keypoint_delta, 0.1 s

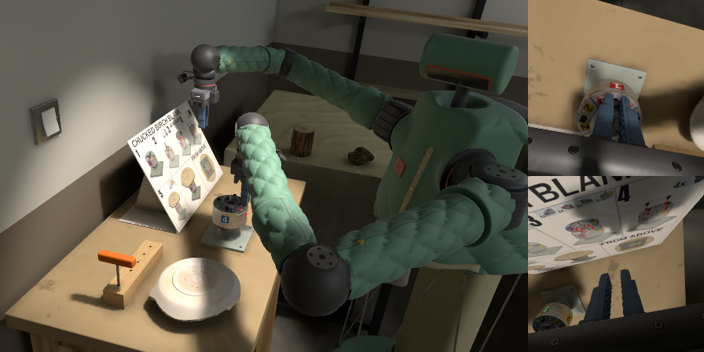R -151 498 1332, 0 100 0, 24 0 97, 14. L 7 603 1044, 0 100 0, -22 0 -98, 9. Camera 739, 4 45 89, 100 -10 0

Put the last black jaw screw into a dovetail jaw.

R500500500 L500505501501501508497501491
